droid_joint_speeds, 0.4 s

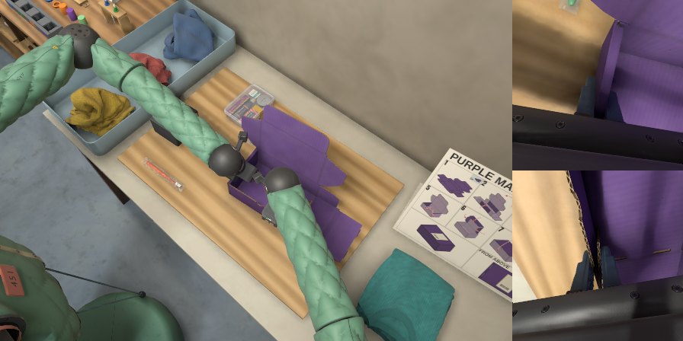R joints 72 50 -88 112 74 -83 -40, 699 -215 69, 0 -1 -100, 98 21 0, 12. L joints 79 25 -103 105 49 -79 -79, 750 -23 40, 41 9 -91, 20 -98 -1, 9. Torso joints 701. Base. Camera 376 -476 1108, 32 35 -88, 72 -69 -1

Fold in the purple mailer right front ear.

[0.00, 0.00, 0.01, 0.00, 0.02, 0.00, 0.01, 0.55, 0.00, 0.00, 0.00, 0.00, 0.00, 0.00, 0.00, 1.00, 0.000, 0.000, 0.000, 0.000]
